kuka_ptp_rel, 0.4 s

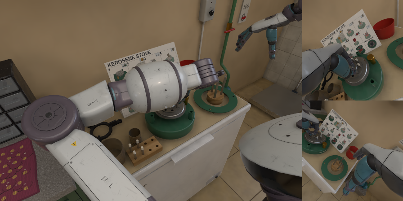R joints 37 104 31 111 110 -76 9, 595 -438 323, -1 0 -100, 94 34 -1, 119, tips 21 -14 152, 30 130 154, 6 130 155. L joints 148 25 -91 121 70 -95 100, 644 -67 176, 9 1 -100, -99 -9 -9, 0, tips 22 -47 153, 25 -71 155, 8 -56 78. Torso joints 273. Camera 143 308 720, 68 -33 -66, -48 -88 -5

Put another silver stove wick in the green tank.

R: PTP_REL {A1 0.08, A2 0.06, A3 0.06, A4 -0.05, A5 0.08, A6 -0.07, A7 0.00}
L: PTP_REL {A1 -1.19, A2 -0.06, A3 -1.31, A4 0.93, A5 -1.83, A6 0.52, A7 1.31}
SET_torso({t1 -1.0})
